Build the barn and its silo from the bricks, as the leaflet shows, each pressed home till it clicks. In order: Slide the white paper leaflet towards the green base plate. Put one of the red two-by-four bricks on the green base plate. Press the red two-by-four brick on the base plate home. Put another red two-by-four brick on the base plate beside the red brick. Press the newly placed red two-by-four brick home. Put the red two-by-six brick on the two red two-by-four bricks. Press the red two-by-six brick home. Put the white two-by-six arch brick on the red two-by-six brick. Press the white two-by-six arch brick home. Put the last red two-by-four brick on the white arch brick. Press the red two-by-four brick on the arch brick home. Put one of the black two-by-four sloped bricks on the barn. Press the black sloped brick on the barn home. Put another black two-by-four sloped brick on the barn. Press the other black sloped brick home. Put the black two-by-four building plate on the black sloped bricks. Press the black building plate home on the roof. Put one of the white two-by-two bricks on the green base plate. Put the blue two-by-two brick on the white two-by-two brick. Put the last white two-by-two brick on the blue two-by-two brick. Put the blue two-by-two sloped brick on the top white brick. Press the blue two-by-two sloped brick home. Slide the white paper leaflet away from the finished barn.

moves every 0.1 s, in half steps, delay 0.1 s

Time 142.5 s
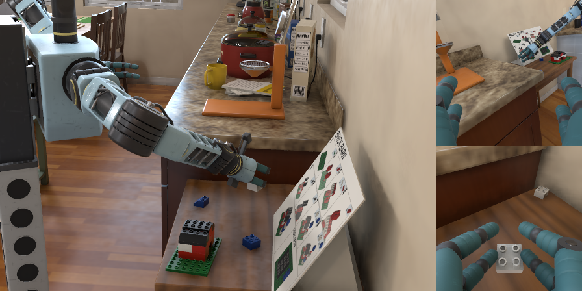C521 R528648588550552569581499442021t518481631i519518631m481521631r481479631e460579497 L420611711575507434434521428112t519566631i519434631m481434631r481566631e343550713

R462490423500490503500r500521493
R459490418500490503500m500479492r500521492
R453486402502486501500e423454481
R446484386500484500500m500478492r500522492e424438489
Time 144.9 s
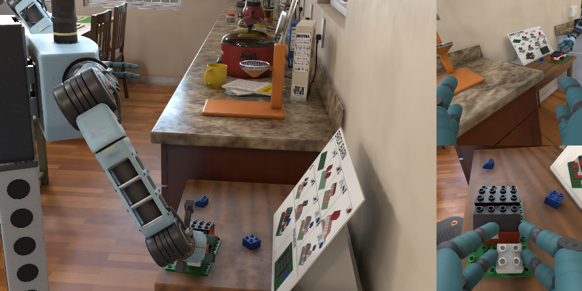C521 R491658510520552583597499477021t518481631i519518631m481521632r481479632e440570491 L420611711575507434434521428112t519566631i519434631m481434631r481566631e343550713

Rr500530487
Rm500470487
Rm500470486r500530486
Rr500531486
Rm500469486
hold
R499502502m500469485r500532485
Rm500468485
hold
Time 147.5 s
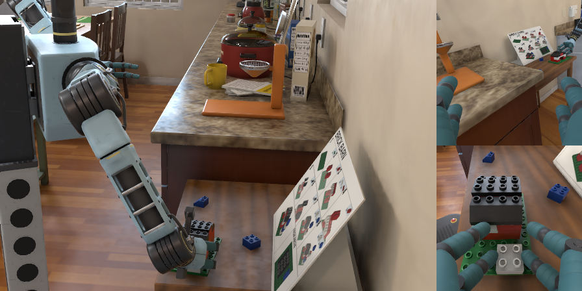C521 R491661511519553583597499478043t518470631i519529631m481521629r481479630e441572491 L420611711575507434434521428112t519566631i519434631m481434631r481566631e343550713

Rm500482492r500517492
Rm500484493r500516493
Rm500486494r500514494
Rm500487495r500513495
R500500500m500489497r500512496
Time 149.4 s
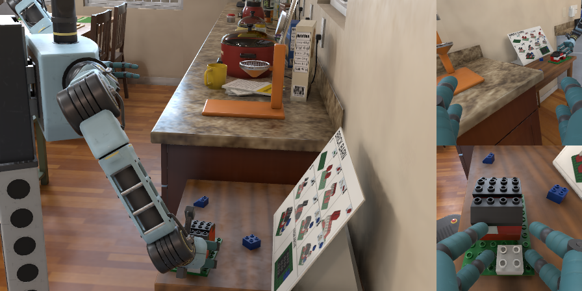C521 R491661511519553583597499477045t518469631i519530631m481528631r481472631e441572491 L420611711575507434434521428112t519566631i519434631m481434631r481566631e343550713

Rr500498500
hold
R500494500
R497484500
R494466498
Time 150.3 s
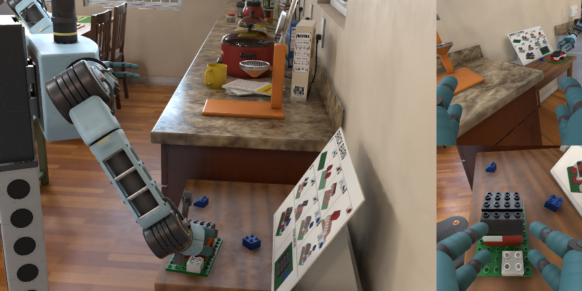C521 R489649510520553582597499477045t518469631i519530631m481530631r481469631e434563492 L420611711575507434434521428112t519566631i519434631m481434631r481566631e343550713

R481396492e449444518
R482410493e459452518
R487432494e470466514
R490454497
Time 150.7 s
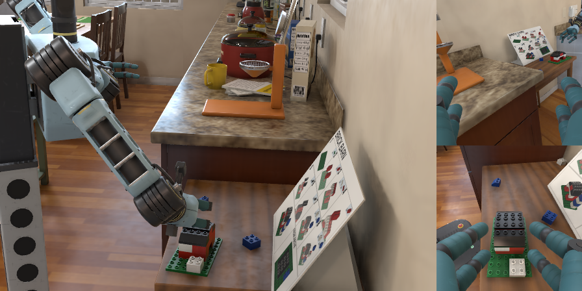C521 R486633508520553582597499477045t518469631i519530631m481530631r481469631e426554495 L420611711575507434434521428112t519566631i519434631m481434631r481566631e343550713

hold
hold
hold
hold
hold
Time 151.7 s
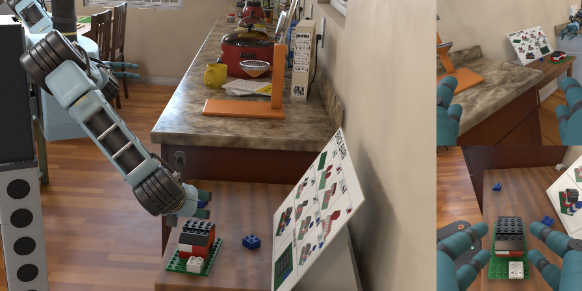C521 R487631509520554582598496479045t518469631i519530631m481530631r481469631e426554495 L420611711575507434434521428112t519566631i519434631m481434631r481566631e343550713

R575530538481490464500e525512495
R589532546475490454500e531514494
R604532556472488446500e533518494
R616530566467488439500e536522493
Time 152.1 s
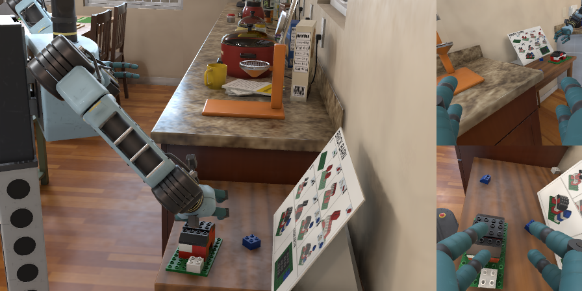C521 R500637515527558577595473486045t518469631i519530631m481530631r481469631e431557494 L420611711575507434434521428112t519566631i519434631m481434631r481566631e343550713

R623524577463486434500e539524493
R628518586459488430500e541528494
R630508593454490427500e542530496
R628498596449492423500e544532497
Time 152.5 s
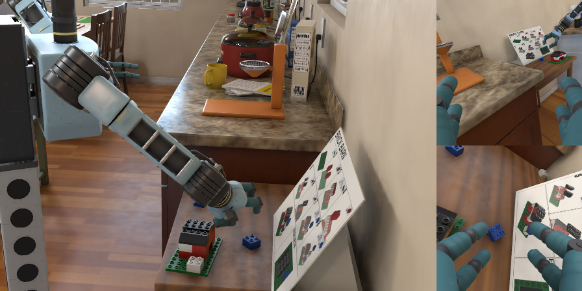C521 R521641528543560568580440503045t518469631i519530631m481530631r481469631e439561493 L420611711575507434434521428112t519566631i519434631m481434631r481566631e343550713

R621486596445494422500e545534498
R609476591440500425500
R594466587437506428500
R578456584439514435500e547542505
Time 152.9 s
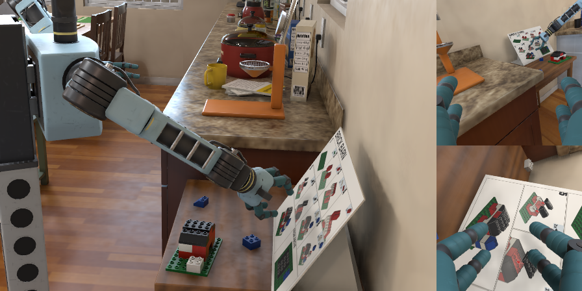C521 R541639543565556551548417529045t518469631i519530631m481530631r481469631e447567493 L420611711575507434434521428112t519566631i519434631m481434631r481566631e343550713

R561444586450524444500e552548509
R544434595474538456500e561550514
R524422607513552464500e571564524
R505414605558564473500e571578527
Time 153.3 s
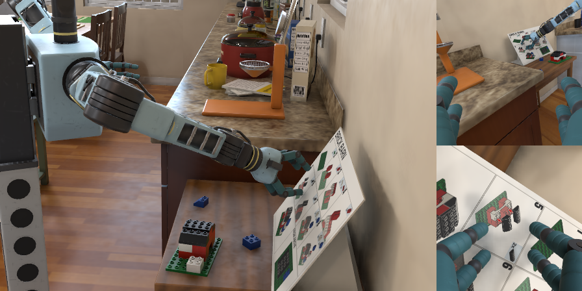C521 R552631557586544528528415545045t518469631i519530631m481530631r481469631e456575495 L420611711575507434434521428112t519566631i519434631m481434631r481566631e343550713

R490410582599572477500e560588531
R477414544622578480500e544584528
R470430499626580484500e518610522
R466456462616578497500e495618519
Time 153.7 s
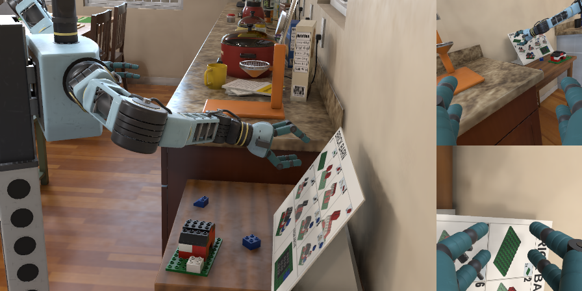C521 R552616569597524507525404486045t518469631i519530631m481530631r481469631e465588499 L421611711575507434434521428112t519566631i519434631m481434631r481566631e343550712

R467494432600572517500e469628516
R468530419578558540500e450622514
R464556430559534558500e440610513
R459566443547512566500e435600517
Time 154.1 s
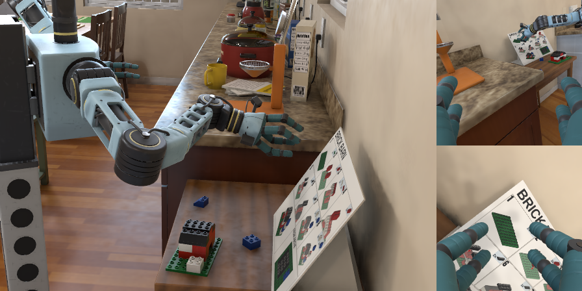C521 R547615561592537487519429432045t518469631i519530631m481530631r481469631e459608501 L420611711575507434434521428112t519566631i519434631m481434631r481566631e343550713

R451562452545494565500e430588520
R444550457544484557500
R439534455546480545500
R437520451545480534500
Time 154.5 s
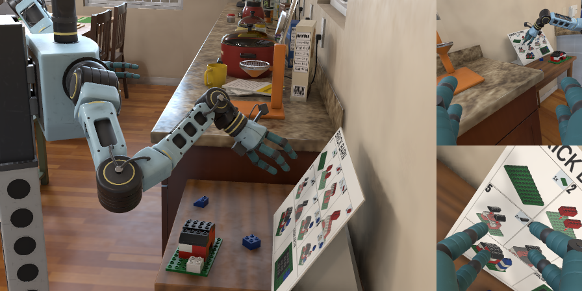C521 R539626554573568503541459418045t518469631i519530631m481530631r481469631e446621504 L420611711575507434434521428112t519566631i519434631m481434631r481566631e343550713

R438508447542482524500e416542514
R439500445539484516500e417530513
R439492445535486508500e420522512
R442486448532488502500e426516512
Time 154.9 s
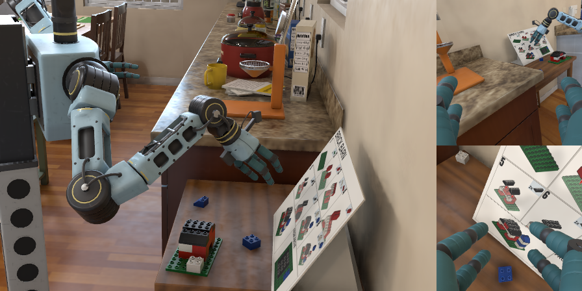C521 R528627546562573527554486417045t518469631i519530631m481530631r481469631e432628507 L420611711575507434434521428112t519566631i519434631m481434631r481566631e343550713

R447482451527490499500e434512511
R454480455521492496500e446506510
R462482461517494495500e454504509
R468486469511496496500e464502507
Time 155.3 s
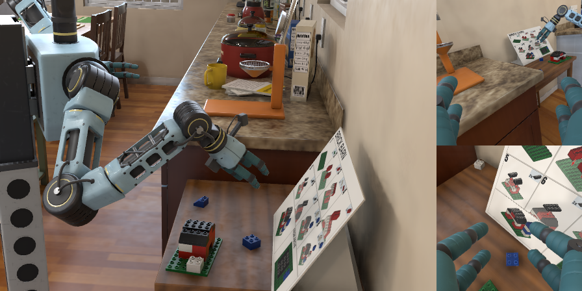C521 R520624538561568541558497419045t518469631i519530631m481530631r481469631e422629509 L420611711575507434434521428112t519566631i519434631m481434631r481566631e343550713

R476490478508498496500e475500505
hold
R495496493
hold
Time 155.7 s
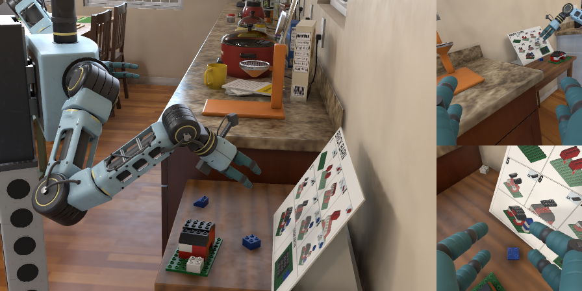C521 R516622535562564545559500419045t518469631i519530631m481530631r481469631e419630510 L420611711575507434434521428112t519566631i519434631m481434631r481566631e343550713

hold
R498500499
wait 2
R502510501
R507522503
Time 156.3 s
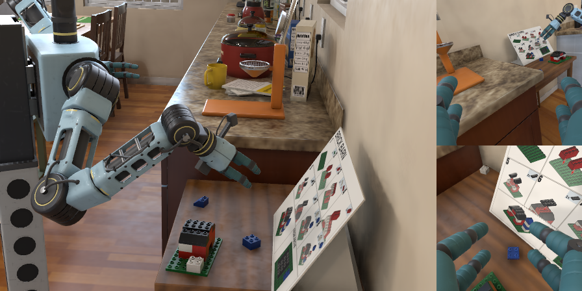C521 R516622535562564545559500419045t518469631i519530631m481530631r481469631e419630510 L420611711575507434434521428112t519566631i519434631m481434631r481566631e343550713

R515546507
R521566509
R527588511
R530600511
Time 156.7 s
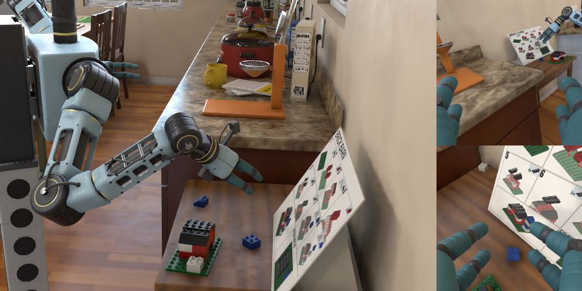C521 R519630536562564545559500420045t518469631i519530631m481530631r481469631e417632512 L420611711575507434434521428112t519566631i519434631m481434631r481566631e343550713

R528602513
R527598511
R521580509500500500500
R515558507
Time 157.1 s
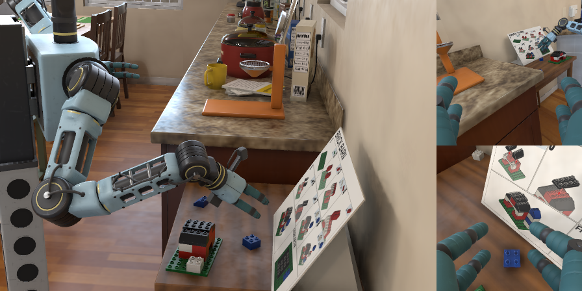C521 R524647538562564546559500420045t518469631i519530631m481530631r481469631e417635516 L420611711575507434434521428112t519566631i519434631m481434631r481566631e343550713

R507534503
hold
hold
hold
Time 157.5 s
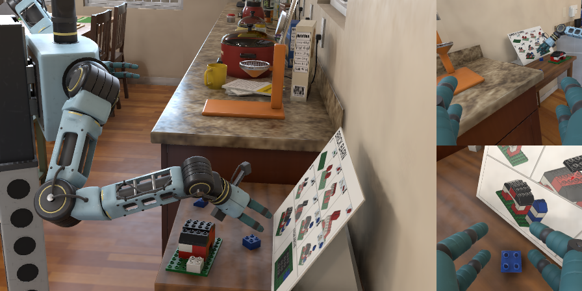C521 R525652539562564546560500420045t518469631i519530631m481530631r481469631e417635517 L420611711575507434434521428112t519566631i519434631m481434631r481566631e343550713

R501512498
R503528497
R503546497
R501556496
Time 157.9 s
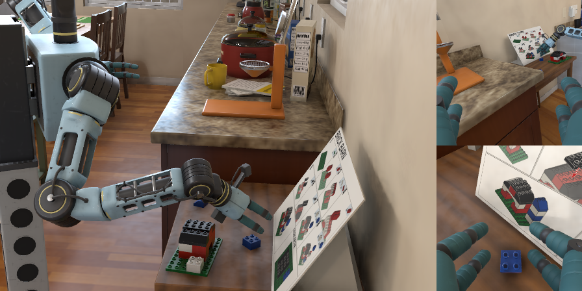C521 R525655539562564546559500420045t518469631i519530631m481530631r481469631e417636518 L420611711575507434434521428112t519566631i519434631m481434631r481566631e343550713

R500550497
R500536497t500506500i500494500m500494500r500506500
R500520500t500512500i500488500m500488500r500512500
R500512500t500507500i500494500m500495500r500506500
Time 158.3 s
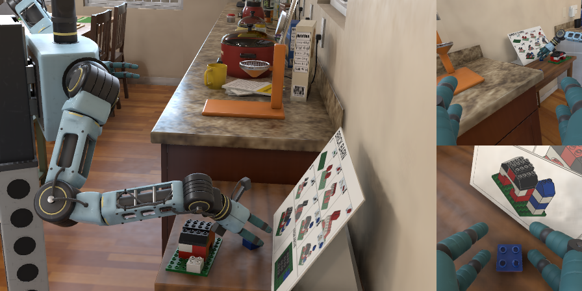C521 R525663538562564546559500420040t518472631i519528631m481528631r481472631e416637519 L420611711575507434434521428112t519566631i519434631m481434631r481566631e343550713

Rt500506498i500489497m500489497r500511497
Rt500513495i500479492m500479492r500521492
Rt500520492i500469485m500468485r500532485
Rt500517493i500474487m500467485r500532485
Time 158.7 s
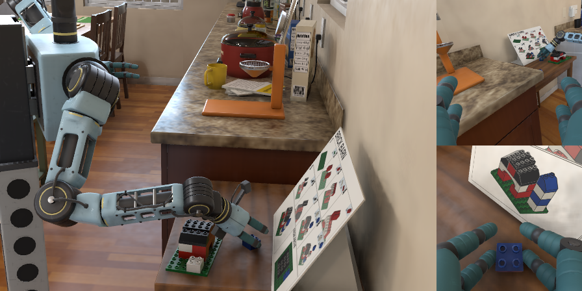C521 R525664539562564546559500420010t519485628i519511627m481521630r481479630e416637519 L420611711575507434434521428112t519566631i519434631m481434631r481566631e343550713

Rt500508497i500487493m500470486r500530486
R500498497t500500501i500499500m500478491r500522491
R500488497t500493503i500509504m500488496r500512496
R498476499t500490505i500517507m500498501r500503501
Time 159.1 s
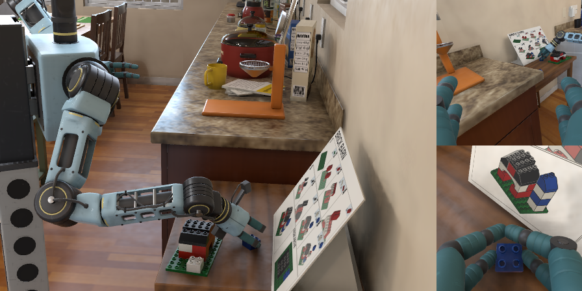C521 R525663538562564546559500420000t519489627i519504625m481521630r481479630e416637519 L420611711575507434434521428112t519566631i519434631m481434631r481566631e343550713

R500464500m500497501
R500460500
R500468500m500494500r500506500
Rt500501500i500501501
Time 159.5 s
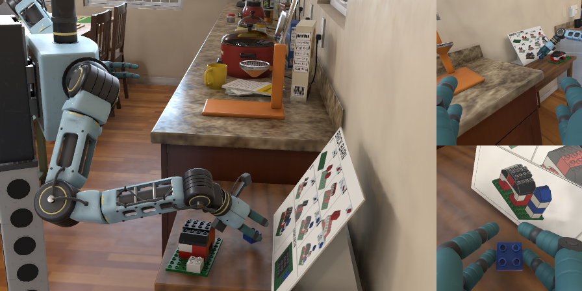C521 R525657539562564545559500420021t518481631i519518631m481522632r481478632e417636518 L420611711575507434434521428112t519566631i519434631m481434631r481566631e343550713

Rt500501500m500493499r500507499
Rm500492498r500508498
Rm500492497
Rm500491497r500509497
R495496493500498500500m500491497
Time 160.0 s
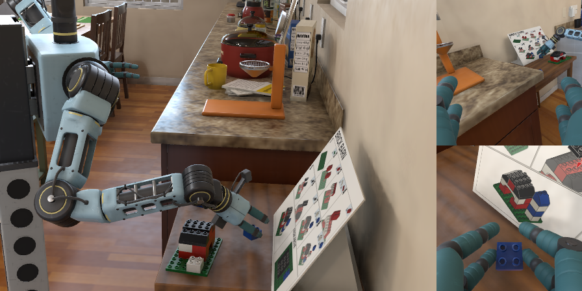C521 R525657539562564546559500420021t518482631i519519631m481522632r481478633e417636518 L420611711575507434434521428112t519566631i519434631m481434631r481566631e343550713

R487488487500492500500m500490497r500510497
R470478473500482500500r500510497
R452464458500472500500m500489496r500511496
R436454445500462500500
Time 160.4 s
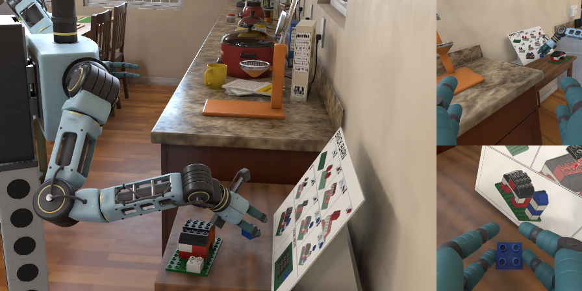C521 R523654536559564549564500423020t518482631i519518631m481522632r481478632e415634516 L420611711575507434434521428112t519566631i519434631m481434631r481566631e343550713

R427450438500456500500m500488496r500512496
R425452434500452500500m500487496r500512496
R423456433502452501500r500513496
R423462433502452501500m500486495r500513495
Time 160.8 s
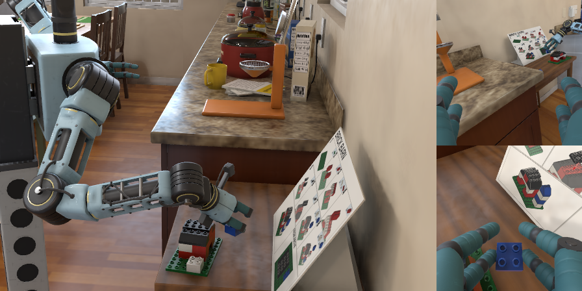C521 R510647526546564561580499440020t518482631i519518631m481521632r481479632e414629510 L420611711575507434434521428112t519566631i519434631m481434631r481566631e343550713

R422470434502450501500r500514495
R425480437500452500500m500485495
R431490442499456502500r500515495
R445510453499466502500m500485495
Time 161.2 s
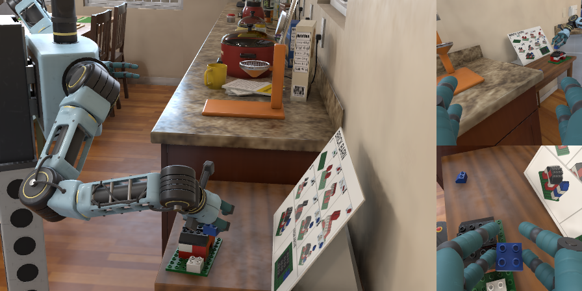C521 R497642516528564571593499464020t518482631i519518631m481521631r481479631e414624506 L420611711575507434434521428112t519566631i519434631m481434631r481566631e343550713

R463530470500476503500m500484495r500516495
R480548484
R491558492m500483494r500517494
R497556497
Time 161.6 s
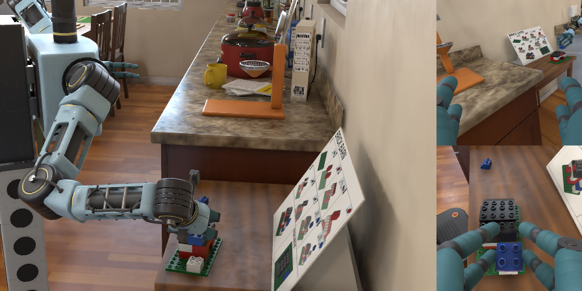C521 R491647511518564575597500476020t518482631i519518631m481521631r481479631e415623505 L420611711575507434434521428112t519566631i519434631m481434631r481566631e343550713

R498546499r500518494
R499530502m500482494
Rr500519494
R500506500m500481493r500519493
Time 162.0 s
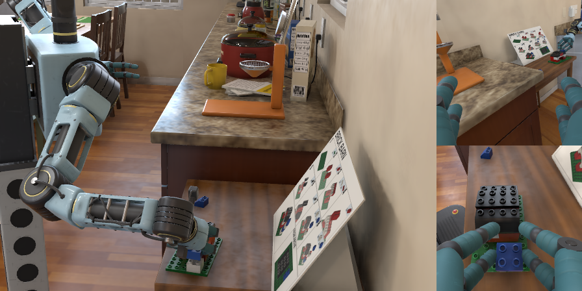C521 R491654511518564575597501476020t518482631i519518631m481521631r481479631e414624506 L420611711575507434434521428112t519566631i519434631m481434631r481566631e343550713

Rr500520493
Rm500480493
Rr500521493
Rm500479493
R499500502500496500500m500479492r500522492
R500502503500494500500m500478492
